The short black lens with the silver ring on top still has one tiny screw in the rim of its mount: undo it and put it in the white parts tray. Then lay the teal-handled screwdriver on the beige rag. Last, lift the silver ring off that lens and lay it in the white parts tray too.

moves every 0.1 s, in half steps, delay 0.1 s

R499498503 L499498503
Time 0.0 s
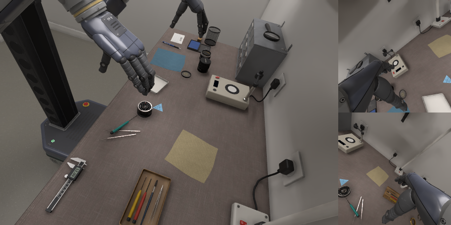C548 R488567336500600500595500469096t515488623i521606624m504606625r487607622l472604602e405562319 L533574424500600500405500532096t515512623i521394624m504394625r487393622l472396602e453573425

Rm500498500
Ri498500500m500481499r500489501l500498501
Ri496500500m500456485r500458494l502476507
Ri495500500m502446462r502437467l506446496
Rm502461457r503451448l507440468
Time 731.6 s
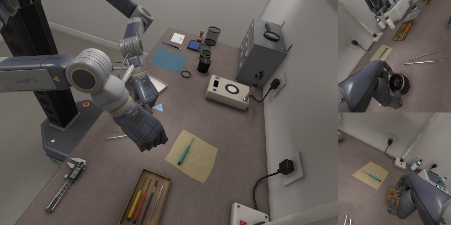C548 R505606319507599514588500453013t517528606i518567608m507544574r490541566l478539559e400573320 L498636370500600499441501581032t515485610i515421612m506456565r490458558l479459553e485592471

L498494501
L499492503
L499492503
L499492503
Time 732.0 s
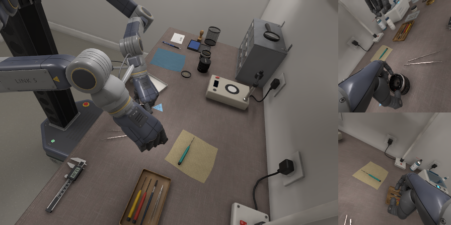C548 R505606319507599514588500453013t517528606i518567608m507544574r490541566l478539559e400573320 L498635370500600499441501581032t515485610i515421612m506456565r490458558l479459553e485592471

L497490503
L497488503
L499488503
hold
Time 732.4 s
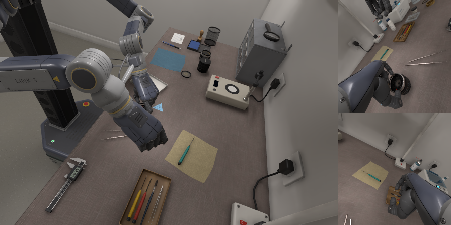C548 R505606319507599514588500453013t517528606i518567608m507544574r490541566l478539559e400573320 L498633370500600499441501581032t515485610i515421612m506456565r490458558l479459553e486591471

hold
hold
L499492503
L499486503
L499484503
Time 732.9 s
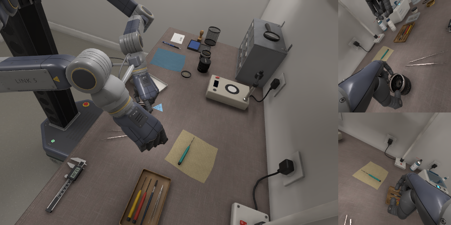C548 R505606319507599514588500453013t517528606i518567608m507544574r490541566l478539559e400573320 L498632370500600499441501581032t515485610i515421612m506456565r490458558l479459553e486590471

L500484504
L500484506
L499486509
L497488514500498500500
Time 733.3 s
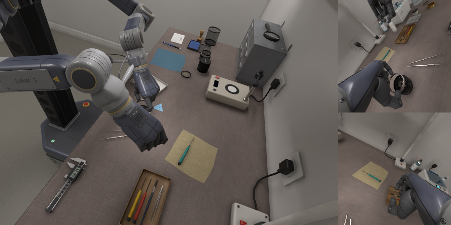C548 R505606319507599514588500453013t517528606i518567608m507544574r490541566l478539559e400573320 L498629371500600499441501581032t515485610i515421612m506456565r490458558l479459553e487589471

L499490520
L500494526500496500500
L499496530500494500500
L499498535500494500500e505504528
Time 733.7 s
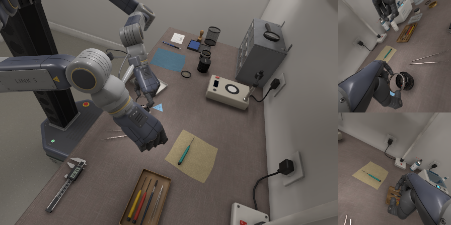C548 R505606319507599514588500453013t517528606i518567608m507544574r490541566l478539559e400573320 L498627376500600499439501579032t515485610i515421612m506456565r490458558l479459553e487591475

L501498540500496500500e504504533
L500500543500494500500e503508533
L499502546500494500500
L498502548500494500500
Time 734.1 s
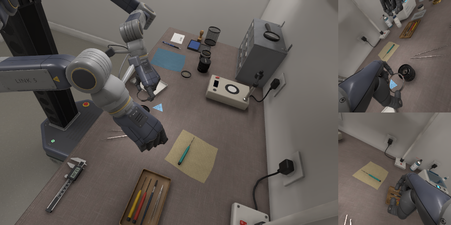C548 R505606319507599514588500453013t517528606i518567608m507544574r490541566l478539559e400573320 L498628385500600499435501576032t515485610i515421612m506456565r490458558l479459552e488593483

L500502549500492500500
L501506551502492499500
L500506554502492499500
L500506554500492500500e492512544
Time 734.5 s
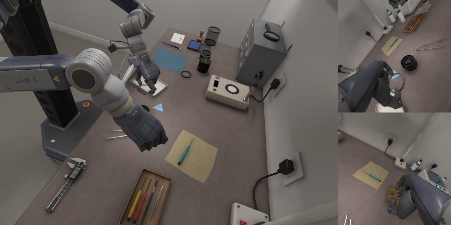C548 R505606319507599514588500453013t517528606i518567608m507544574r490541566l478539559e400573320 L498629396501600500431501572032t515485610i515421612m506456565r490458558l479459552e486597492

L499508552500492500500
L499510552500494500500
L500510549501494502500
L502508547500492500500
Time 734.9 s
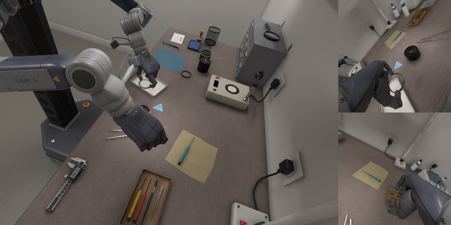C548 R505606319507599514588500453013t517528606i518567608m507544574r490541566l478539559e400573320 L499631407500600499427501568032t515485610i515421612m506456565r490458558l479459552e483600502

L500510548500492500500
L498512544500494500500e485508538
L501510540500494500500
L501510536
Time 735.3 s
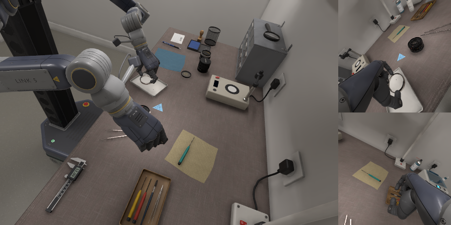C548 R505606319507599514588500453013t517528606i518567608m507544574r490541566l478539559e400573320 L499633416501600499423501564032t515485610i515421612m506456565r490458558l479459552e479603511

L500510532503496501500
L500508526502496499500
L498506522500496500500
L498506516
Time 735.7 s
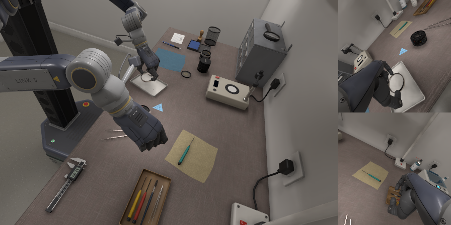C548 R505606319507599514588500453013t517528606i518567608m507544574r490541566l478539559e400573320 L499635422501600500421501562032t515485610i515421612m506456565r490458558l479459552e475605515

L500506511
L500504504
L499502503
hold
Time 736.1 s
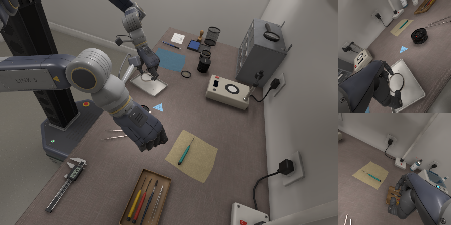C548 R505606319507599514588500453013t517528606i518567608m507544574r490541566l478539559e400573320 L499637423500600500421500562032t515485610i515421612m506456565r490458558l479459552e474605517

hold
L499506503
L499514503
L499518503
L498518501
